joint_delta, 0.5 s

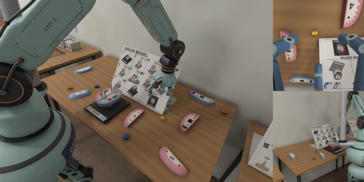R joints -17 37 96 -2 42 -84, 500 156 151, -1 0 -100, -21 98 0, 87, tips 0 -52 147, 45 26 147, -45 26 147. Torso joints 311. Base. Camera 273 -392 598, 14 80 -58, 99 -14 4

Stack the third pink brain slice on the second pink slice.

R553688199502609239501t500500500i500500500m500500500 B500500500
